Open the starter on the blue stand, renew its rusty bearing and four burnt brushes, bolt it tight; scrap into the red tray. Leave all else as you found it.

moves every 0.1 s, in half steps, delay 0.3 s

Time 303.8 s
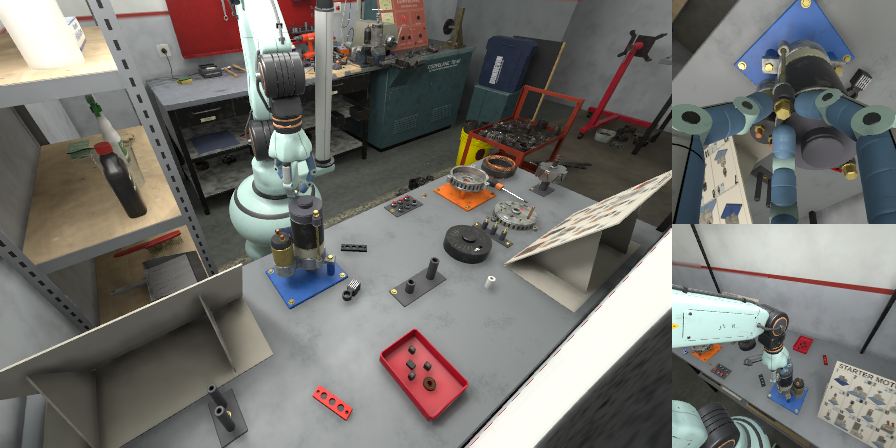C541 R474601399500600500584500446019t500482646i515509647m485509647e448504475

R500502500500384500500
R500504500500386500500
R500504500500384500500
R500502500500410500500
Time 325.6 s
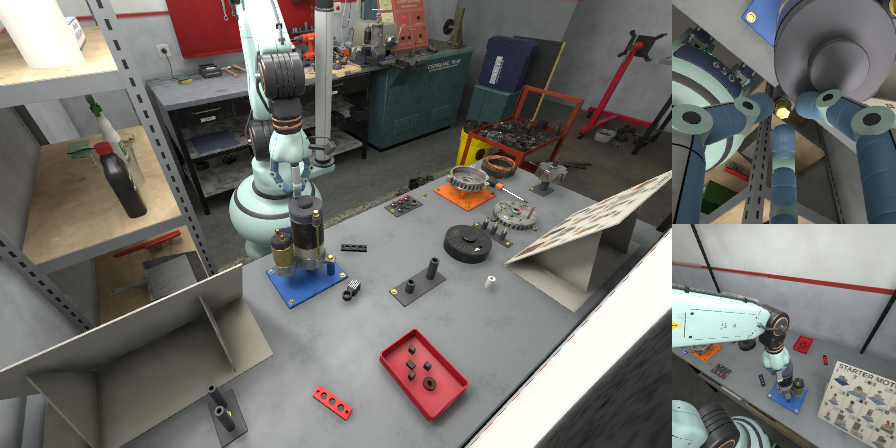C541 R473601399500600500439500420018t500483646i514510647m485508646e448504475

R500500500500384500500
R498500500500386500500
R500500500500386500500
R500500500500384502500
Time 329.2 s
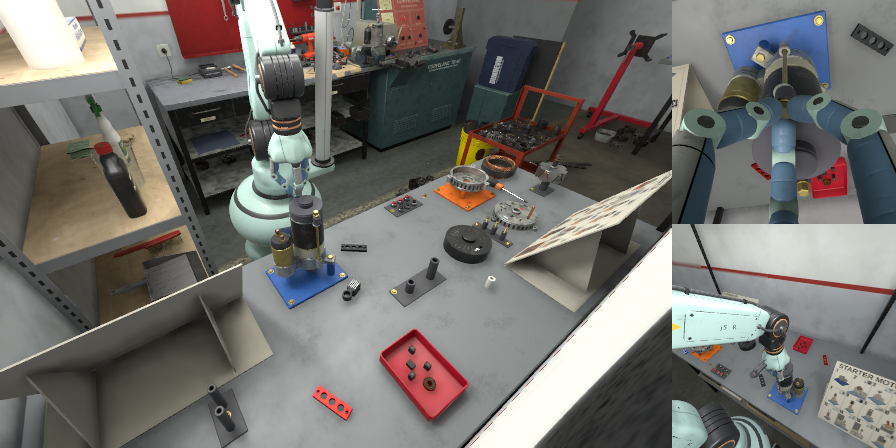C541 R473602399500600499597500476005t500490646i510505647m491505646e448504475

R500502498500612500500
R500504498500612500500
R502504499500612500500
R500504498500612500500t500509495i488495493m511494493
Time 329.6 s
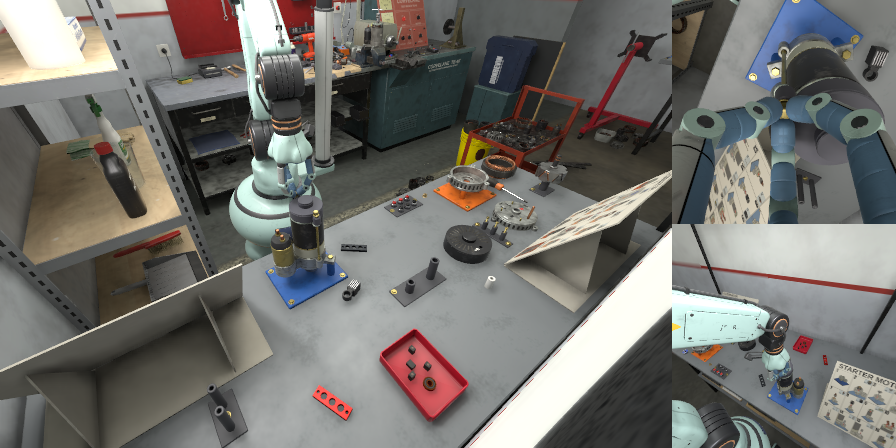C541 R473602399500600500547500412005t500490646i510505646m491504646e448504475

R500504498500612500500t500505497i494498497m506497497
R500504498500612500500
R500504498498612500500
R500504498498612500500
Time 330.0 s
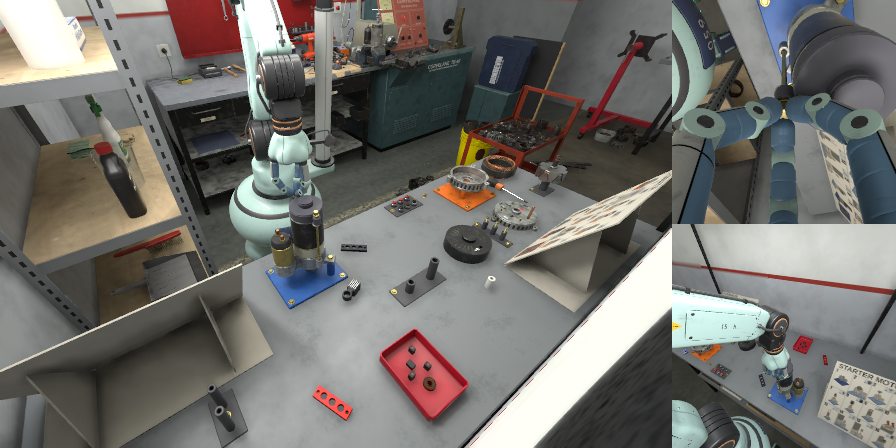C541 R473602399500600500467500406004t500490646i509505646m491504646e448504474

R500504498500612500500
R500504498500610500500
R500502498500612500500
R500502498500614500500t500507497i493496497m508496495
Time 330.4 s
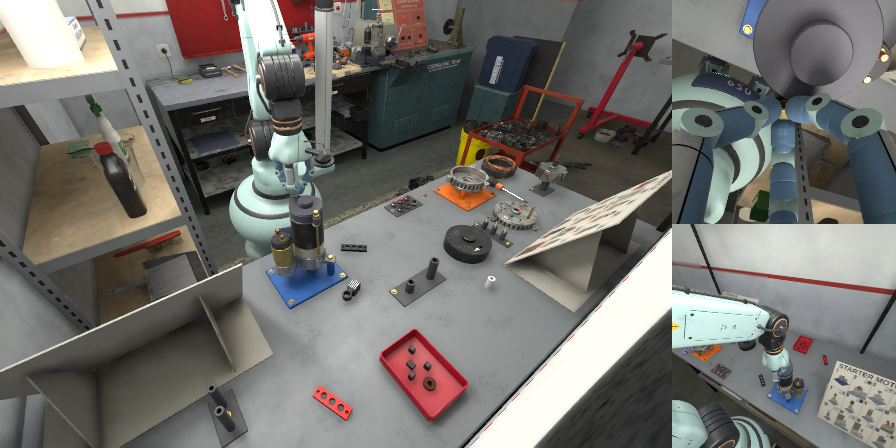C541 R473602399500600500408500461005t500489646i509505646m490505646e448504475

R499504496500614500500i490495495m508494495
R499504498500588500500t500505498i493497497m505495496
R499504498500542500500
hold
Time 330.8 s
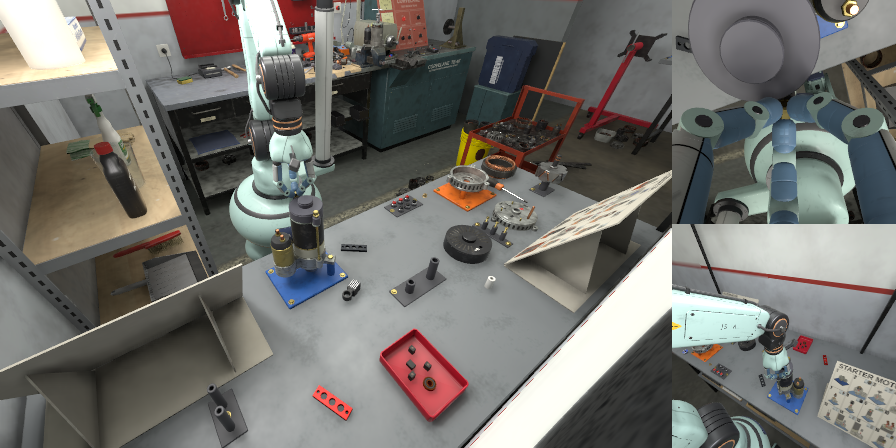C541 R474602399500600500409500541005t500490646i510505646m491505646e448504474

hold
Rt500503499i495498498m505496498
Rt500501499i498499499m502499499
Rt500499500i501500500m499500500
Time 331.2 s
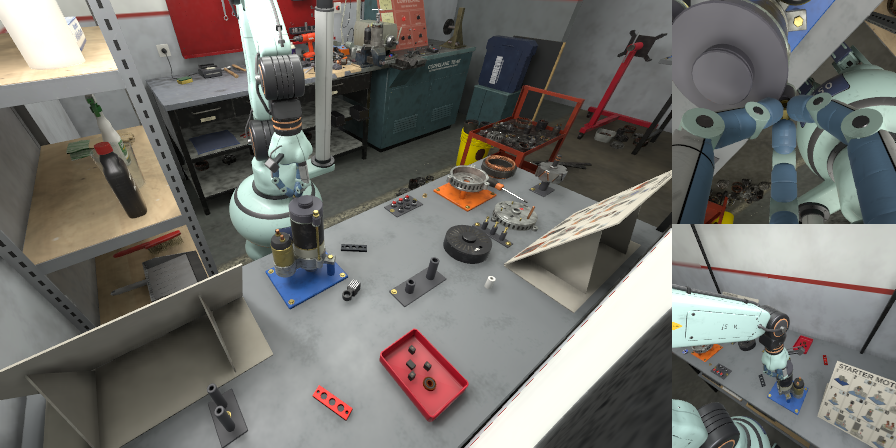C541 R474602399500600500432500573005t500490646i510505647m490506646e448504474

R500504500t500497500i503502500m497501500
Rt500495501i504502500m496502500
Rt500495501
Rt500495501m499501500
Rt500495501
R500500498t500495501
R500492500
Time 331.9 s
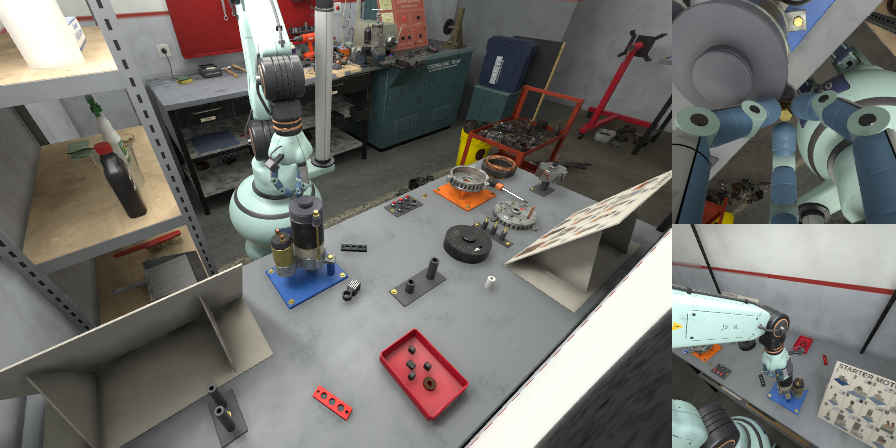C541 R474602399500600500432500573012t500488645i514507647m487508646e448504474

R500484500
R500478500t500499501i501501500m499500500
R500478500
R500486500
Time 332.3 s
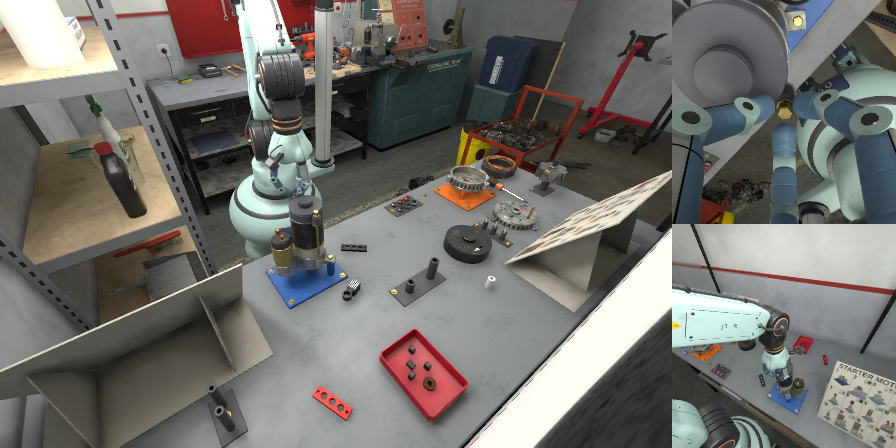C541 R474601399500600500432500573016t500483646i514508647m487508646e448504475

Rm499501500
hold
hold
R501500496500452500500
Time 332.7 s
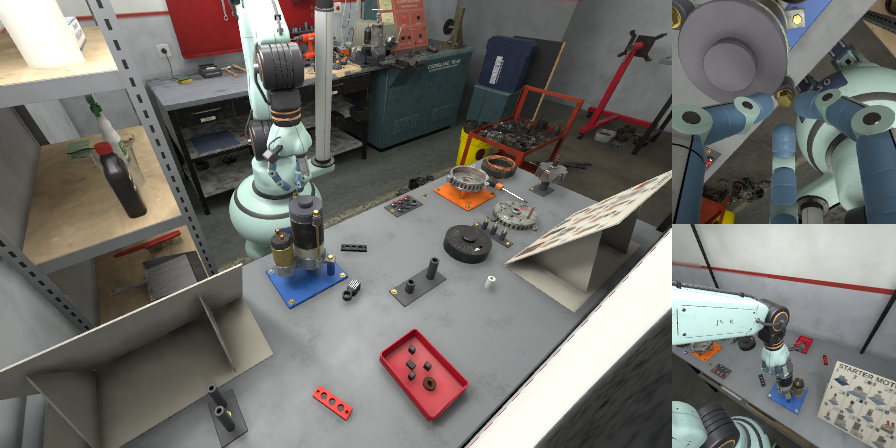C541 R474597399500600500432500573018t500483646i515509647m486508646e448504476

R504500493500404500500
R507500489500386500500
R509500488500386500500
R509500486498386500500
R512500484500384500500
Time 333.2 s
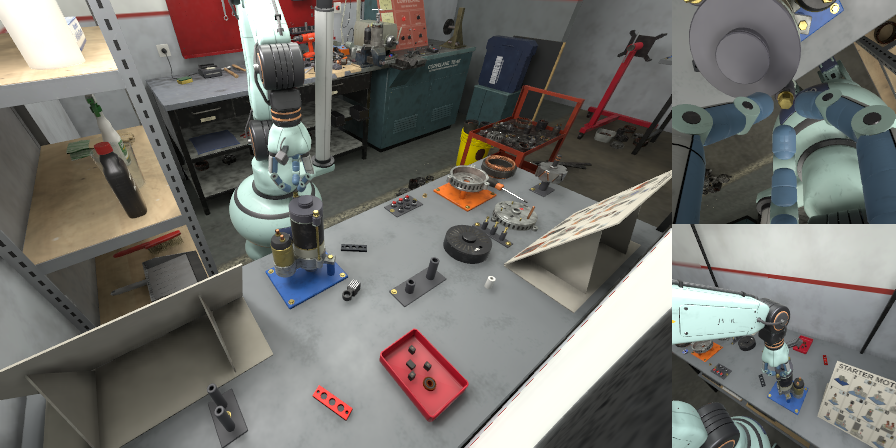C541 R474597398500600500411500545019t500483646i515509647m485509646e448504475

R512500484500384500500
R510500484500386500500
R510500484500386500500
R512500484500386500500
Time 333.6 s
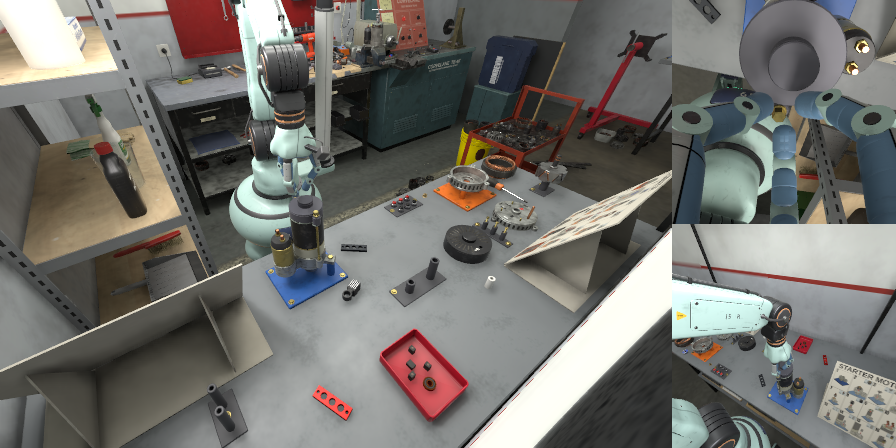C541 R476597395500600500408500461019t500483646i515509647m485509646e449504472

R512500484500386500500
R510500484500386500500
R510500484500386500500
R510500484500386500500
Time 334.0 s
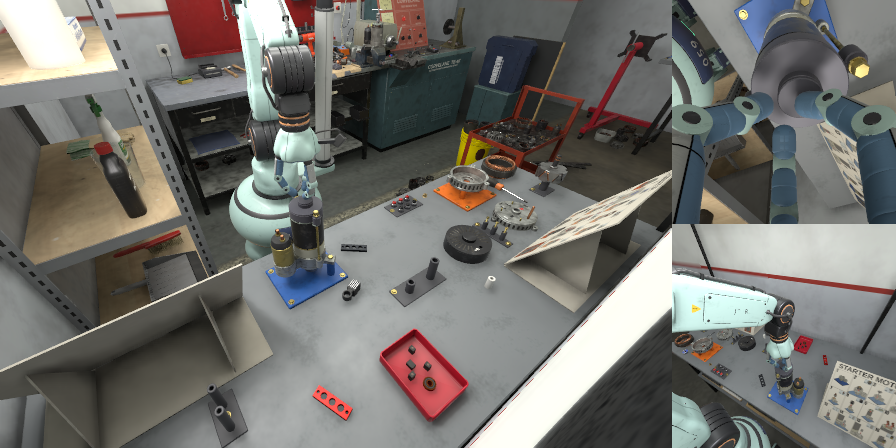C541 R479597392500600500471500404019t500483646i515509647m485509646e450503468

R512500484500386500500
R512500484500386500500
R510500484500384500500
R510500484500386500500
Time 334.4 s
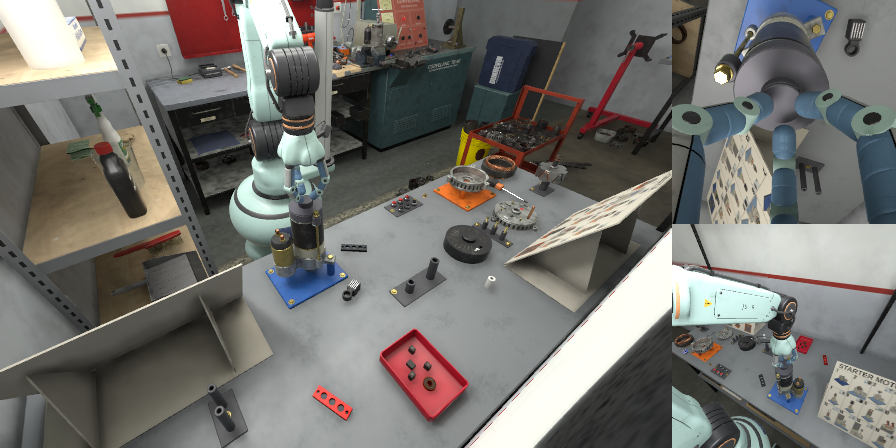C541 R481597388500600500554500416019t500483646i515509647m485509646e451503464

R512500484500386500500
R512500484500386500500
R510500484500384500500
R510500484500386500500
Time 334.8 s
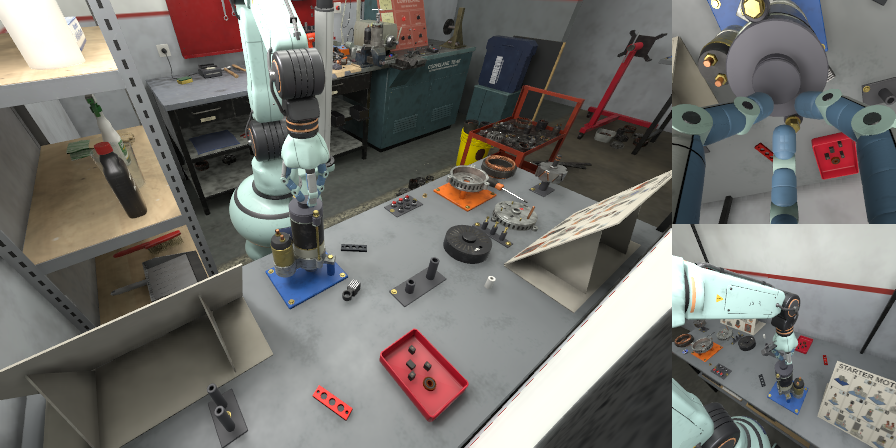C541 R483597384500600500599500488019t500483646i515509647m485509646e453503460

R509504486498384500500
R509510488498384500500
R506514493500384500500
R503514497500394500500
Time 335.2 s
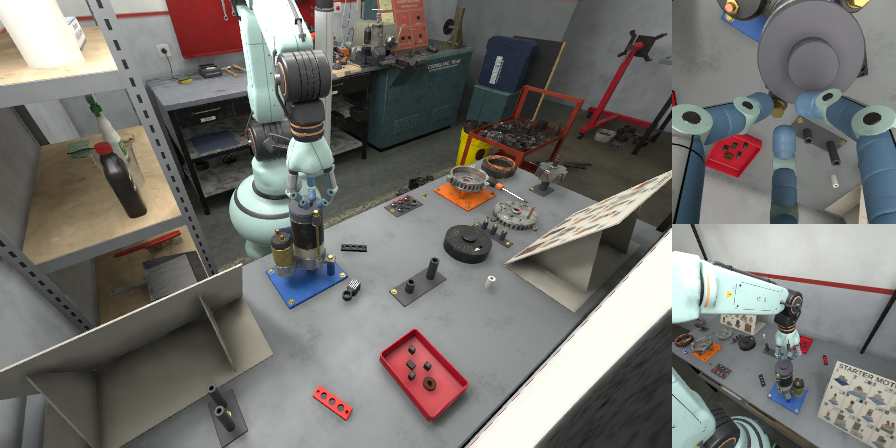C541 R486597381500600501574500567019t500483646i515509647m485509646e455503455

R500514498500434500500
R500512500
R500508502
R500504500498500500500
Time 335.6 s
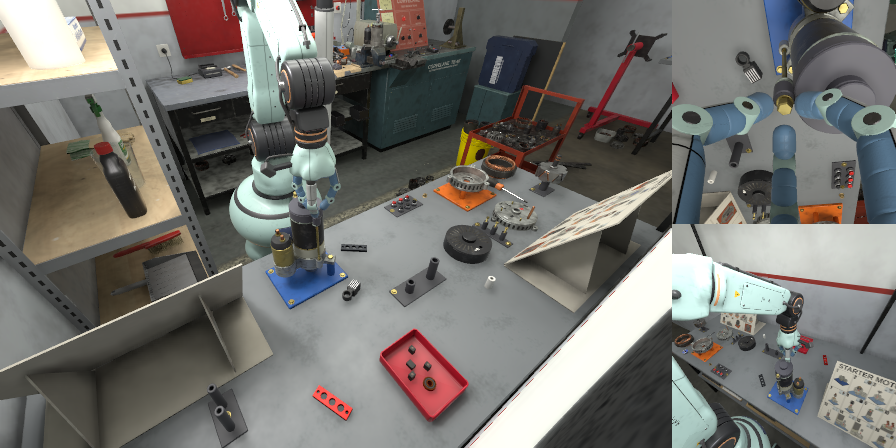C541 R487600379500600500498500600019t500483646i515509647m485509646e456503453

hold
hold
Rt500505500i496497500m503498500
hold
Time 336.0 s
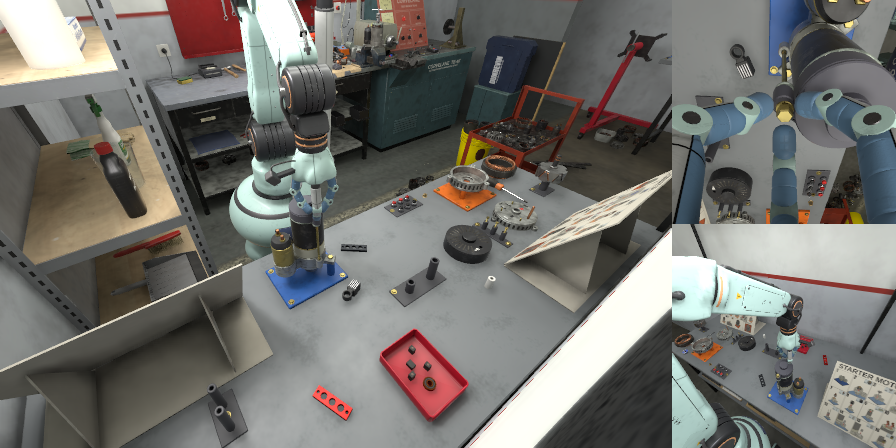C541 R487601379500600500487500599019t500483646i515509647m485509646e456503452

Rt500505500i495497500
Rt500505500i495497500m504498500
Rt500505500i495497500m503498500
Rt500501500i500500499m504498500
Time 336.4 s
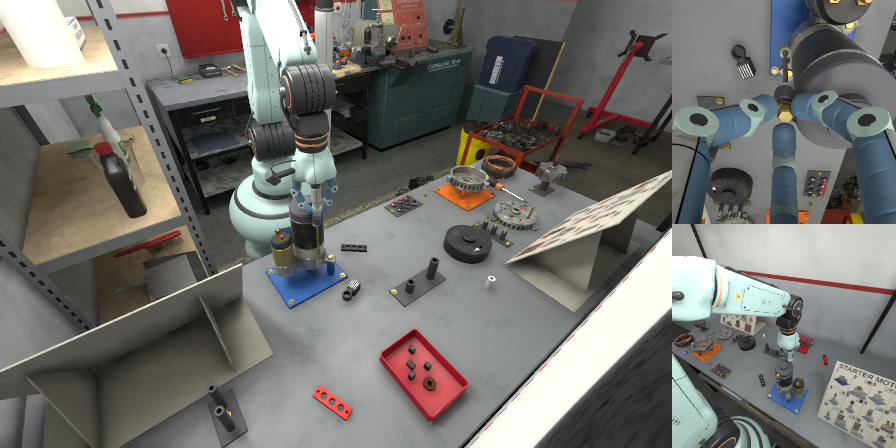C541 R487601379500600500487500599012t500487647i512507647m487507646e456503452

R500502500t500502498i496498497m503498498
Rt500506497i491495495m507496496
Rt500508496i489494494m508495495
Rt500506497i491495496m506496496
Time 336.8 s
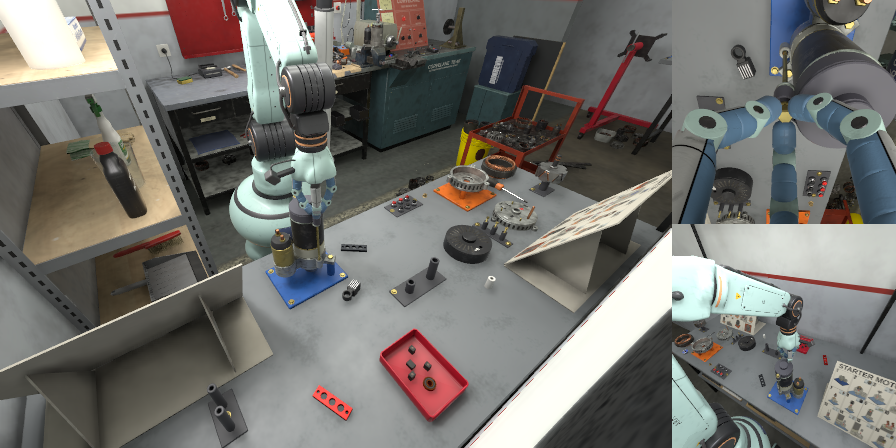C541 R487601379500600500487500599008t500489647i511506647m489506647e456503452

R500500500500508500500i492495496
R500500500500546500500m507497496
R500500500500586500500
R500500500500606500500t500506497m508496496
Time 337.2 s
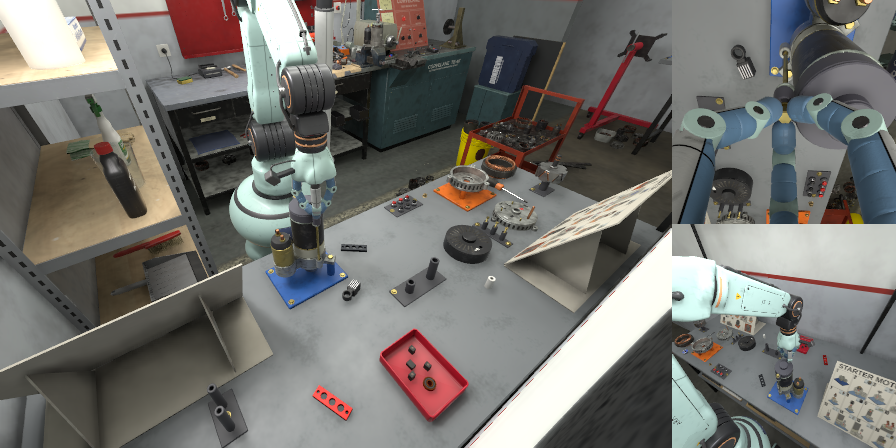C541 R487601379500600500488500599006t500490646i510506647m489506646e456503452

R500500500500610500500t500507496i490494494m508495495
R502500500500610500500t500508496i489494494m509495495
R502500500500610500500i489493494m510495495
R500500498500610498500
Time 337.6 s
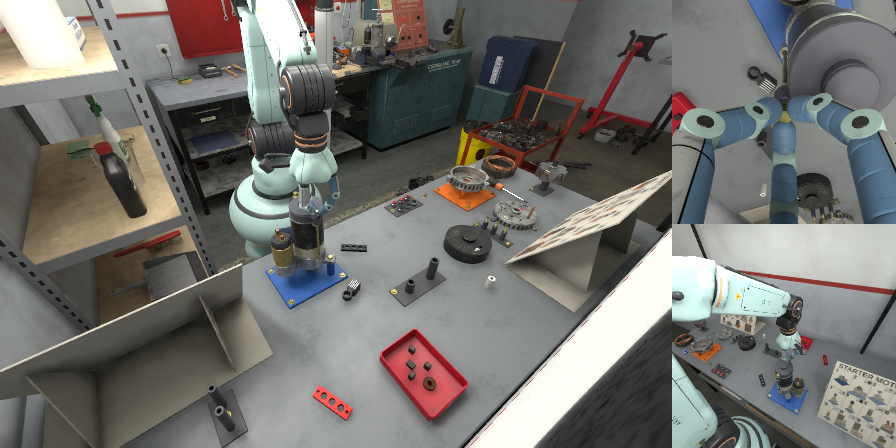C541 R487601379500600500550500587006t500490646i510506647m490506646e456503452

R502500499500610498500m509495495
R502500499500610500500
R500500498500612500500i488496494m508494495
R500500498500610500500
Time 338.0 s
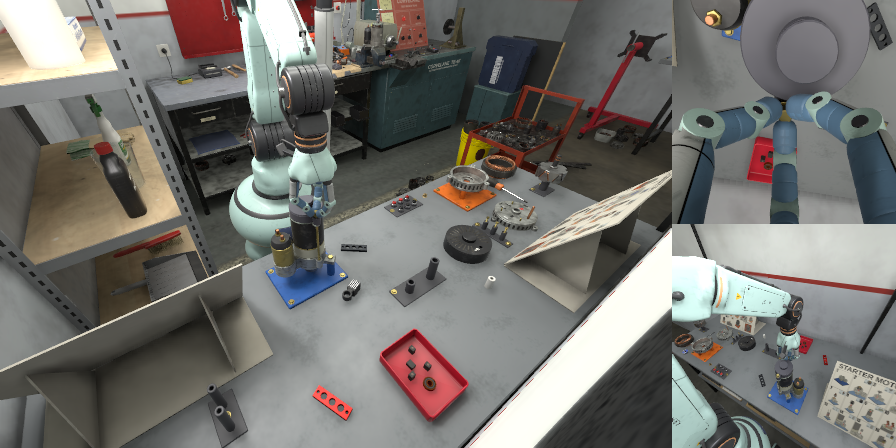C541 R487601379500600500598500522006t500490646i511504647m491506646e456503452

R502500499500608500500
R502500499500608500500
R500500498498610500500
R500500498498610500500
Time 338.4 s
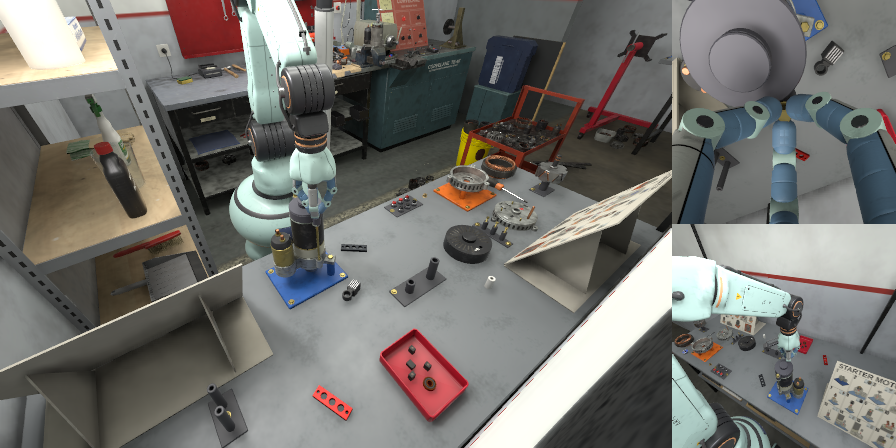C541 R487602379500600500581500442006t500489646i510505647m491506646e456503452

R500500498500610500500
R500500498500612500500
R500500498500610500500
R500500498498610500500
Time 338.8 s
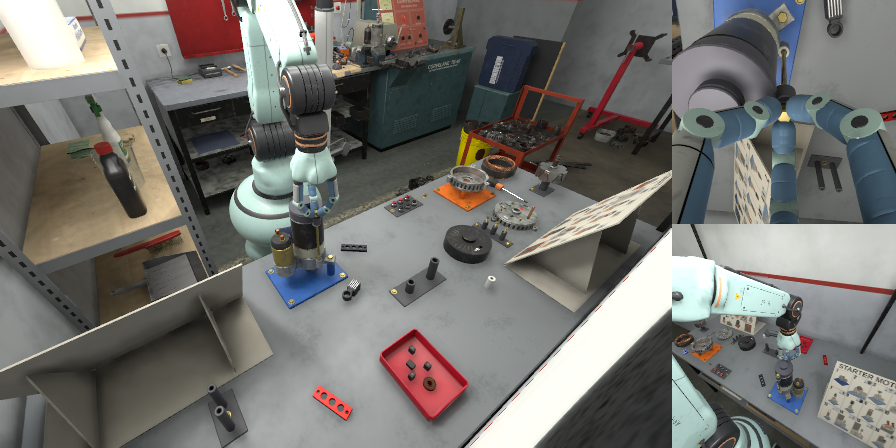C541 R487602379500600500512500401006t500489646i510505647m490505646e456503452

R500500498498610500500
R500500498500608500500
R500500498500610500500
R500500498500610500500
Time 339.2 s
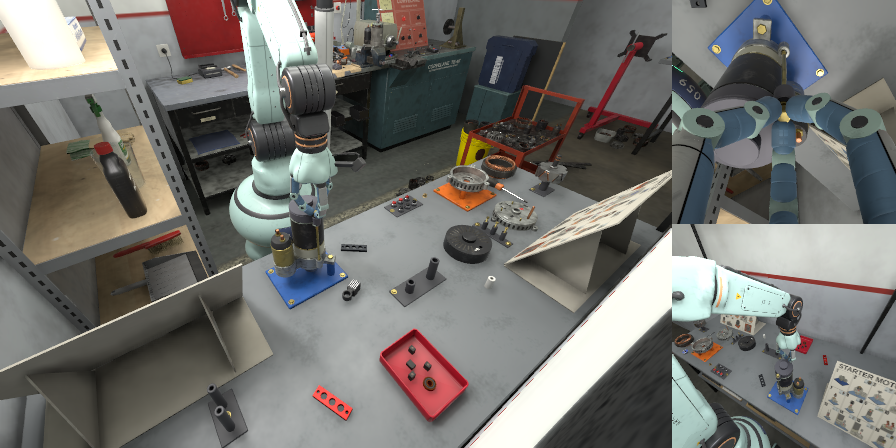C541 R487602379500600500434500425006t500489646i510505647m490505646e456503452

R500500500498610500500
R500500500500612500500
R500500500500612500500
R500500500500608500500
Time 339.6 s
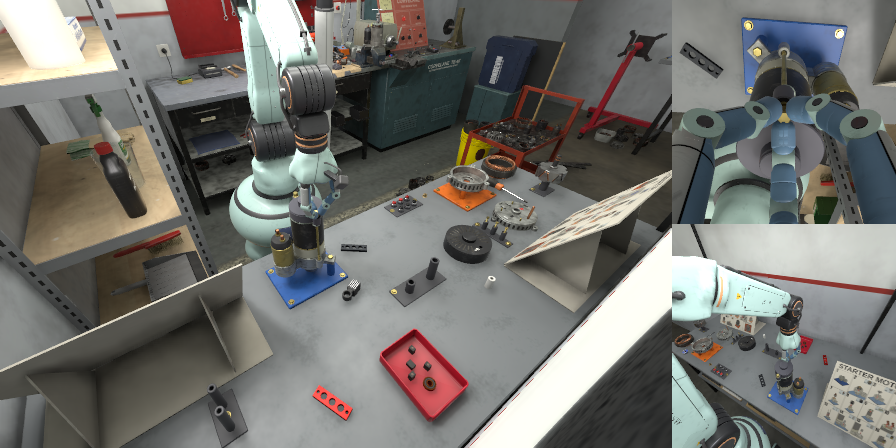C541 R487602379500600500400500497006t500490646i509505647m490506646e456503452

R500500500500602500500
R500500500500564500500
R500500500500524500500
hold
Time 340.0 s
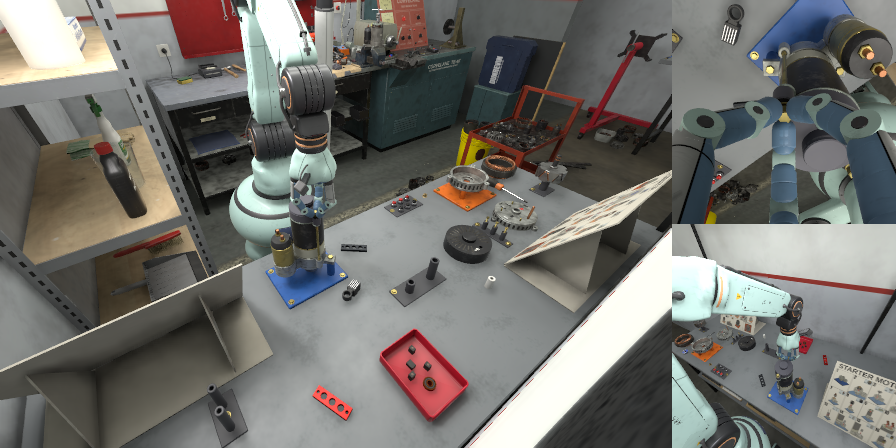C541 R487602379500600500430500572006t500490646i510505647m490506646e456503452

hold
Rt500506497i492495496m507496496
Rt500502499i497498499m502499499
Rt500499500i501501500m499501500
Rt500497500i503502500m497502500
Rt500495500i504503500m496502500
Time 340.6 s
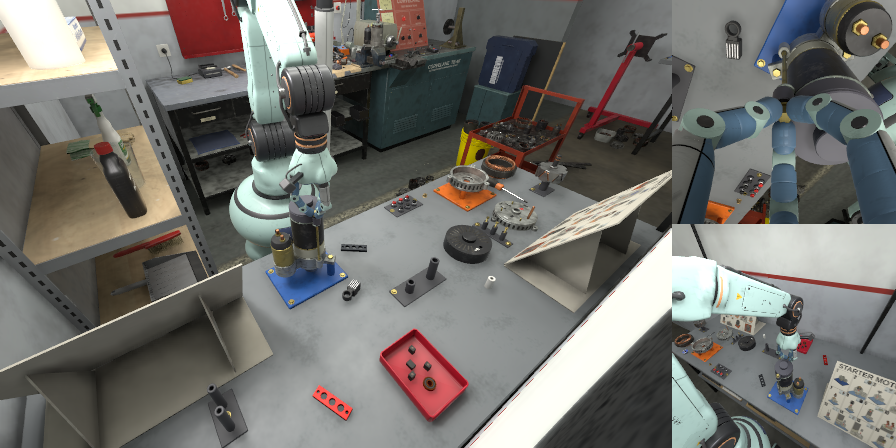C541 R487602379500600500446500584007t500489646i510505647m489506646e456503452

Ri503502500
R500500500i503502500
hold
R500500500500492500500i502502500m499501500
R500500500500452500500
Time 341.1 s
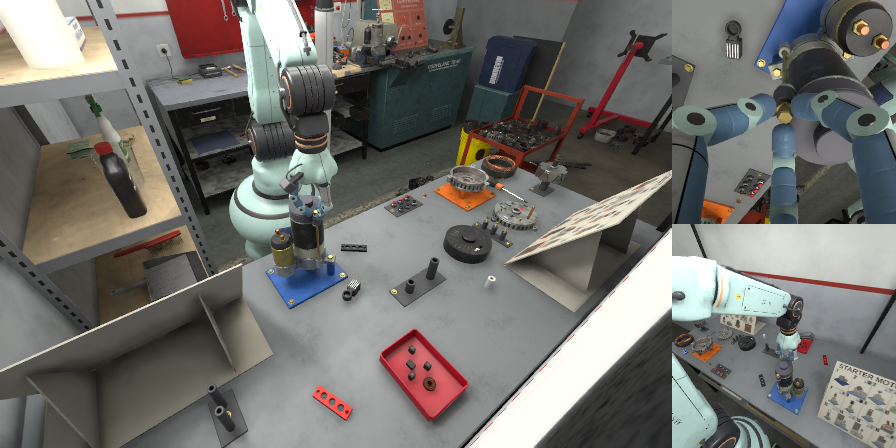C541 R487602379500600500445500584015t500484647i513507647m486508646e456503452

R500498500500408500500
R500498500500388500500i500499500
R500498500500384500500t500499500i500499500m501500500
R500498500500386500500i500499500
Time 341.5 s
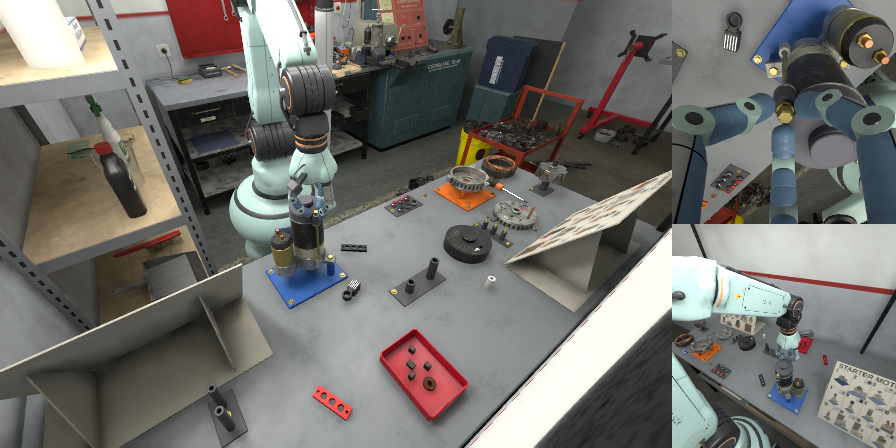C541 R487602379500600500427500568018t500484647i515509647m485508646e456503452

R500498500500386500500i500501500m500501501
R498500500500384500500i500501500
R498500500500384500500
R500500500500384500500
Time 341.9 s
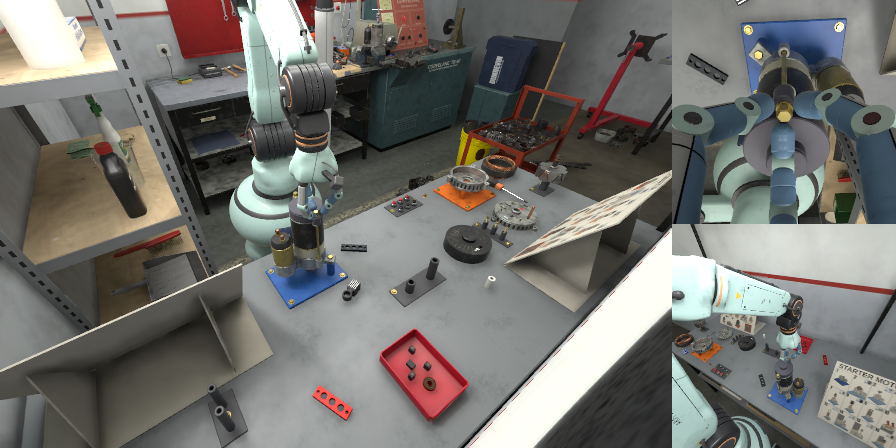C541 R487601379500600500401500488017t500483647i515508647m486507646e456503452

R502500500500386500500
R500500500500384500500
R500500500500386500500
R500500500500384500500
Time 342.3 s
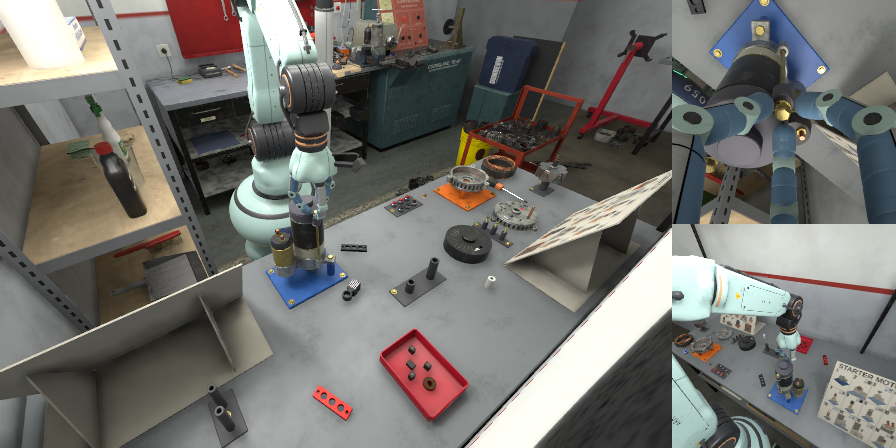C541 R487601379500600500446500416019t500483647i515509647m485509647e456503452

R500500500500386500500
R500500500500386500500
R500500500500386500500
R500500500500384502500
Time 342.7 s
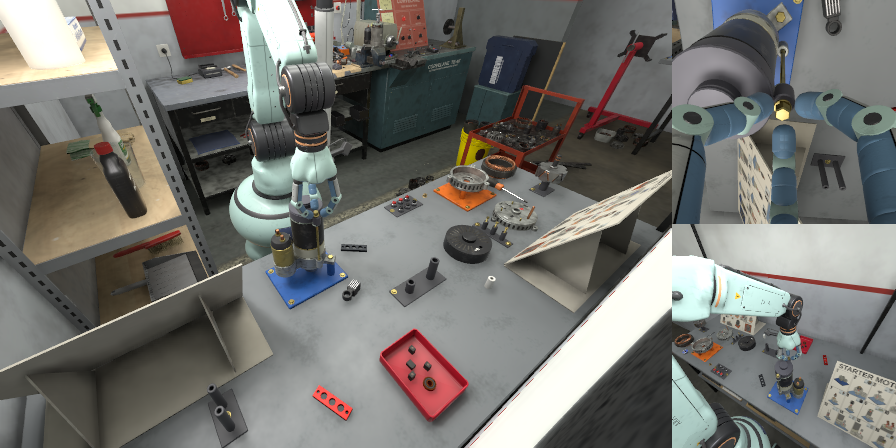C541 R487601379500600499530499405019t500483647i515509647m485509647e456503453

R500500500500386502500
R500500500502386500500
R500500500502384500500
R500500500500384500500
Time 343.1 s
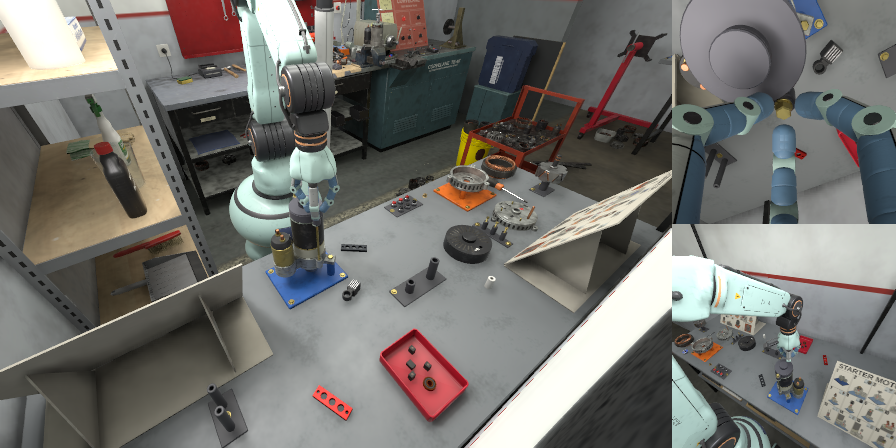C541 R487601379500600499592500462019t500483647i515509647m485509647e456503453

R500502500498384500500
R500504500500386500500
R500502500500392500500
R500502500500432500500
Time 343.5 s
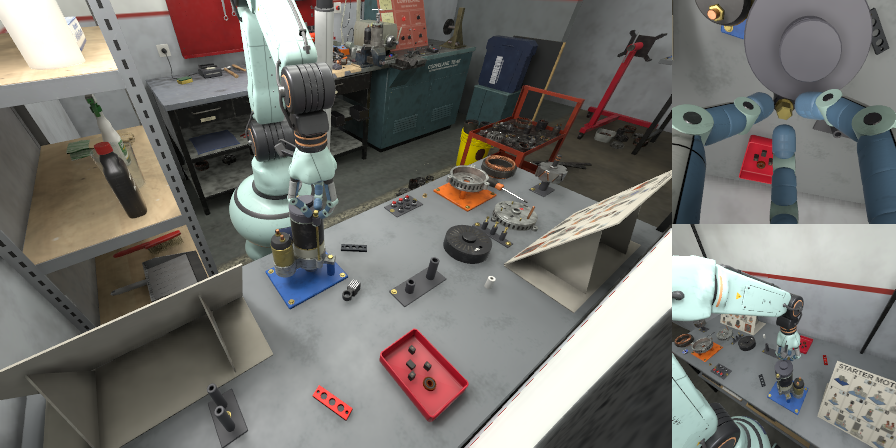C541 R487601379500600500589500546019t500483647i515509647m485509647e456503452

hold
R498502500500496500500i504499501
Ri505499502
Ri506499502
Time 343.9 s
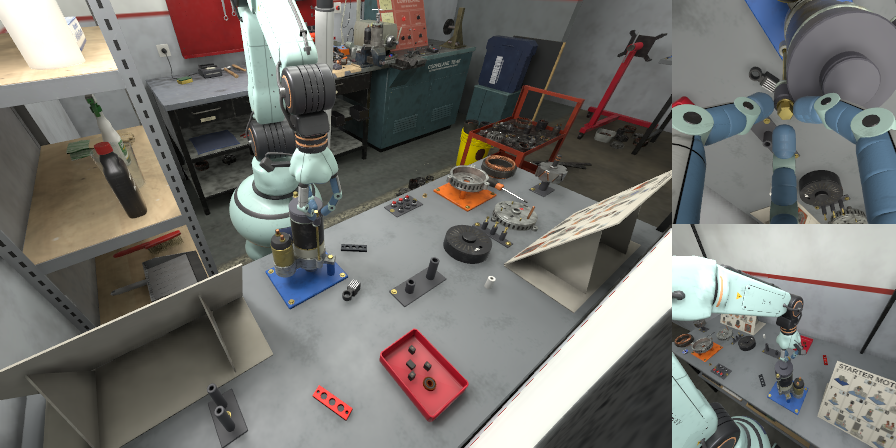C541 R487601379500600500545500589017t500483647i512509645m485509647e456503452

Rt500505500i500497502m505497500
Ri498498501
Rt500505500i497498501
Rt500505500i501501500m505497500
Rt500505500m505497500
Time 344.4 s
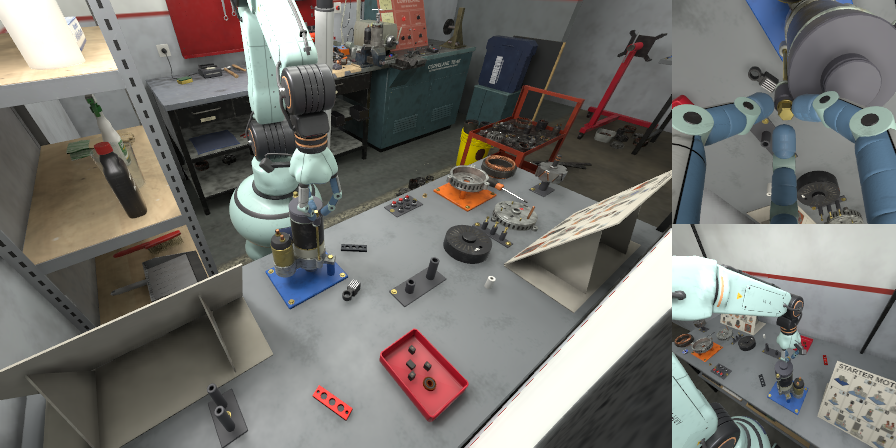C541 R487601379500600500545500589016t500484647i513508646m486508647e456503452

R500502500t500501499i497498498m503498498
Rt500503497i492495496m506496495
Rt500507496i488493494m510494493
R500500500500508500500i489494495
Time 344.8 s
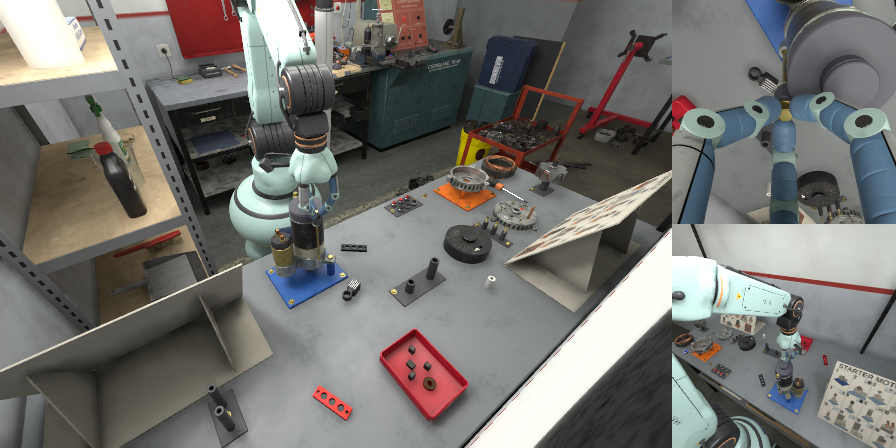C541 R487601379500600500545500589008t500489647i512507647m490506648e456503452

R500500500500548500500t500506497i492496496m508496495
R500500500500592500500
R500500500500612500500i491495496m509495495
R500500500500616500500t500507496i490495495m510495494
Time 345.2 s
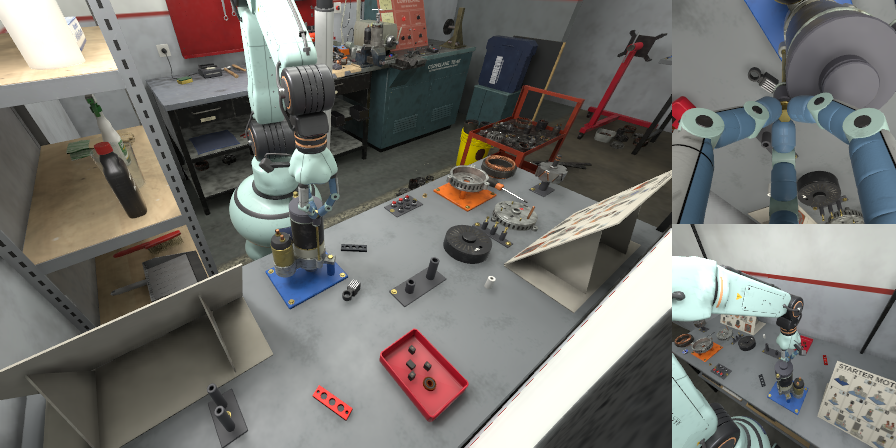C541 R487602379500600500547500588006t500489646i510506646m490505647e456503452

R500500500500614500500t500508496i489495494m511494494
R500500500500614500500
R500500498500616500500
R502500500500614500500
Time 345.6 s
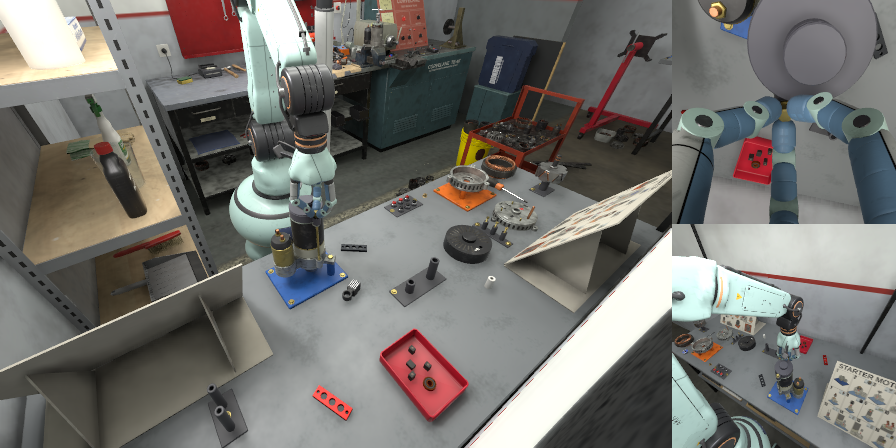C541 R487602379500600500595500530006t500489646i510505646m491505646e456503452

R502500500500616500500
R502500499500616500500
R502500499500616500500
R502500499498616500500
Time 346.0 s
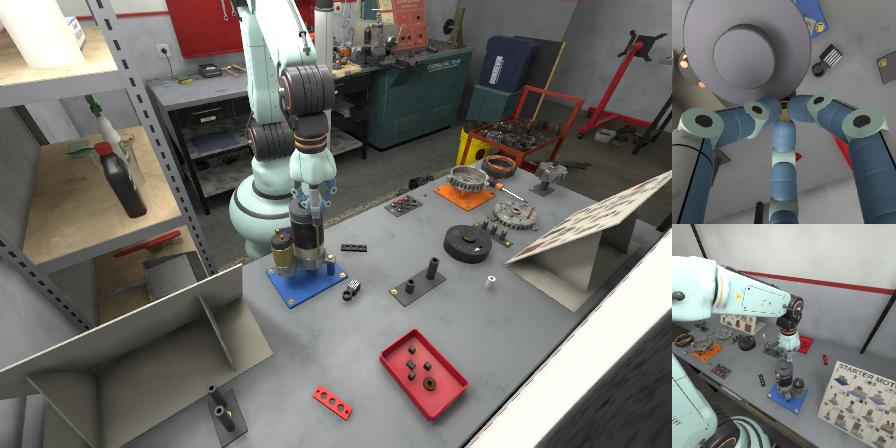C541 R487602379500600500585500447006t500489646i510505646m491505646e456503452

R502500499498614500500
R502500499500616500500
R500500498500616498500
R500500498498616500500
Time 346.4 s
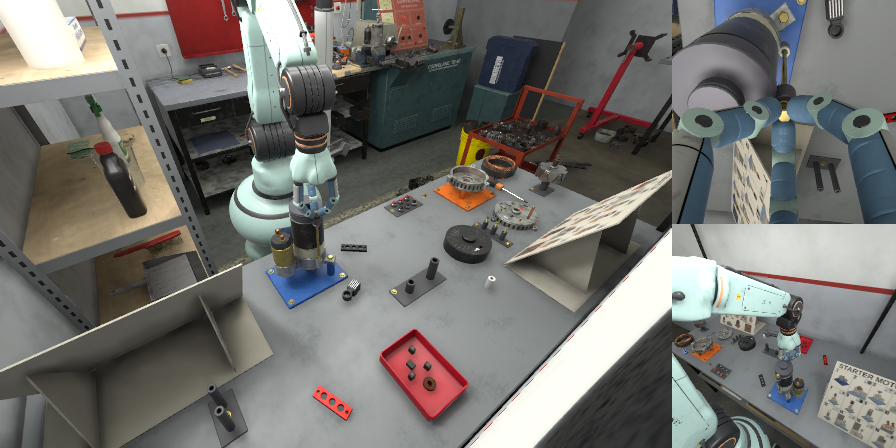C541 R487602379500600500513500401006t500489646i510505646m491505646e456503452

R500500498498618500500
R502500499500616500500
R500500498500616500500
R500500498500614500500i489496495m509492494
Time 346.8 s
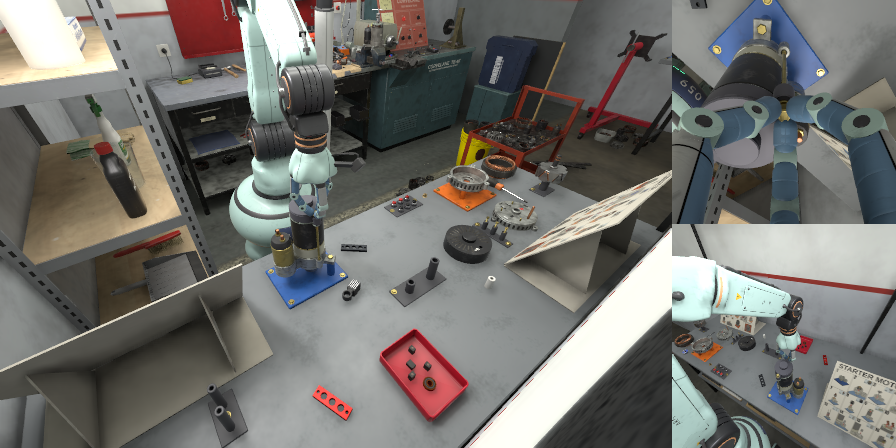C541 R487602379500600500433500426006t500489646i510505646m492507646e456503452

R500500498498616500500
R500500498498616500500
R500500498500616500500
R500500498500608500500
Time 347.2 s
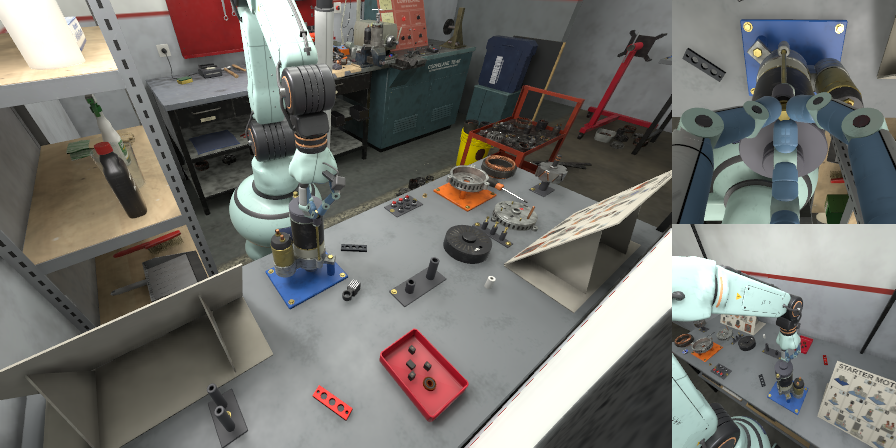C541 R487602379500600500400500504006t500489646i510505646m492506646e456503452

R500500498500566500500
R500500498498524500500
hold
Ri489495494m508491494
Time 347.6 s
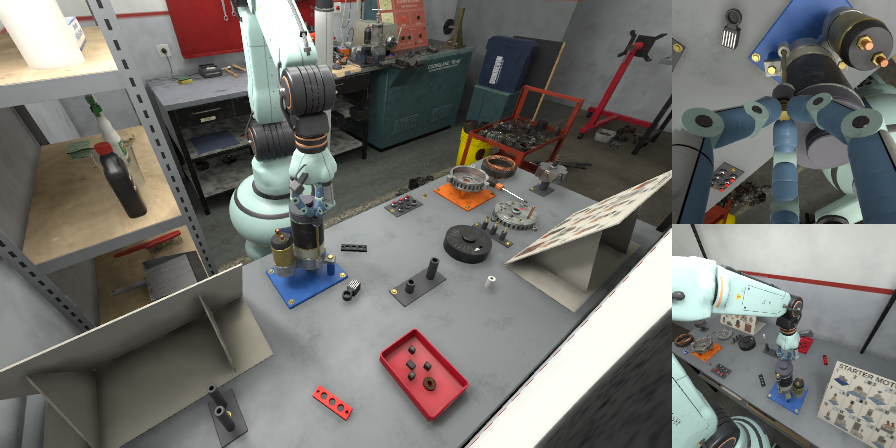C541 R487602379500600500438500578006t500489646i510505646m491506646e456503452

Rt500506497i491496496m506493496
Rt500502499i497499499m502498499
Rt500499500i501501500m499501500
Rt500497500i503502500m497502500
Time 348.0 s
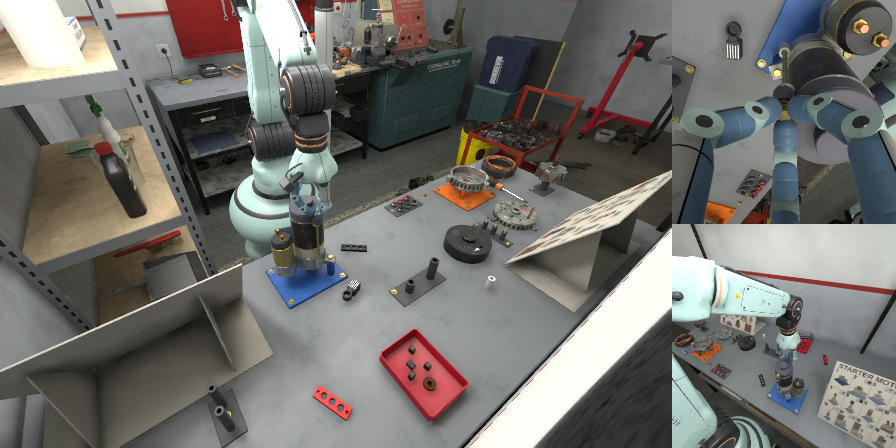C541 R487602379500600500446500584006t500489646i510506647m491506646e456503452

Rt500495500i504502500m496502500
hold
Rm497501500
hold
R500500500500492500500i501501500m498501500
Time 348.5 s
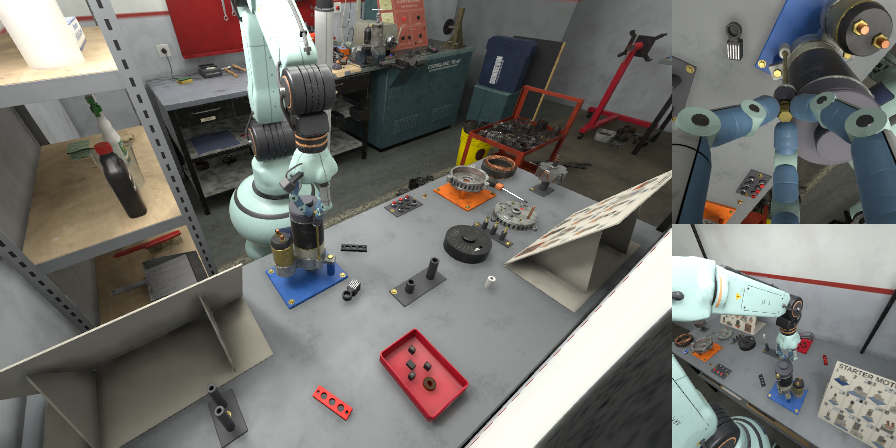C541 R487602379500600499446500584012t500486646i512507647m489508646e456503452

R500500500500450500500
R500498500502408500500
R500498500502390500500
R500498500500386500500t500499500
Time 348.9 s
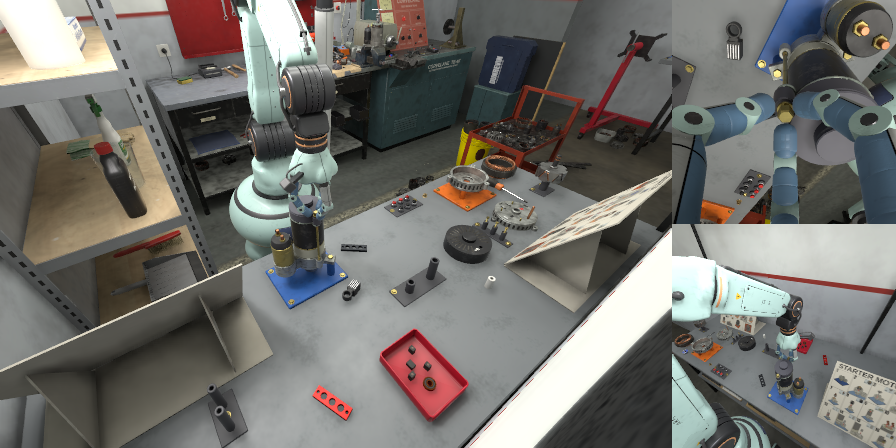C541 R487602379500600499444500583016t500484646i514508647m487509646e456503452

R500498500498384500500
R500498500500384500500
R498500500500386500500m499501501
R498500500500384500500
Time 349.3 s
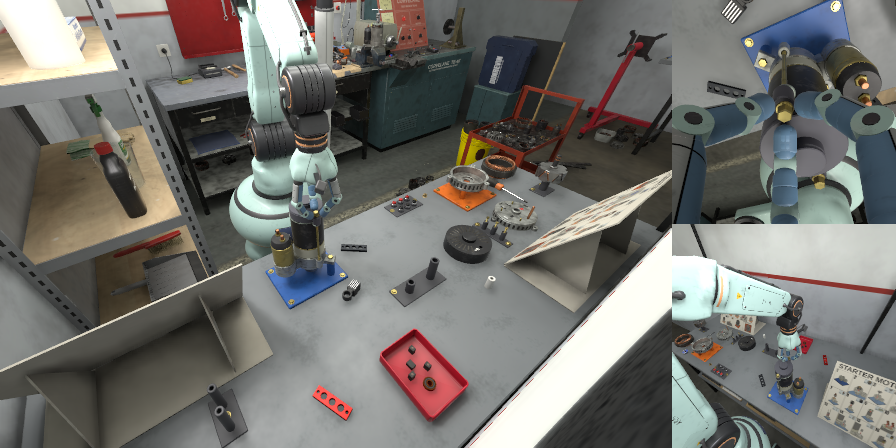C541 R487601379500600500402500521018t500484646i515509647m486509646e456503452

R500500500500384500500
R502500500500384500500
R500500500500384500500
R500500500500386500500
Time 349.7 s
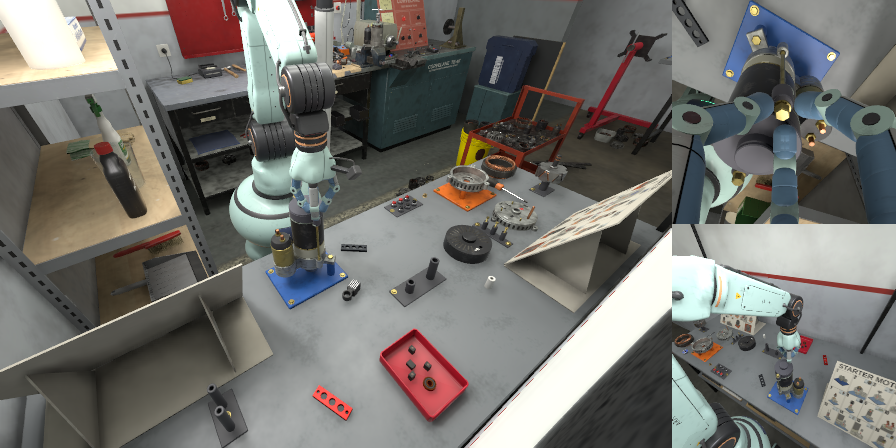C541 R487601379500600500421500438018t500483646i515509647m485509646e456503453

R500500500500384500500
R500500500500386500500
R500500500500384502500
R500500500500386502500
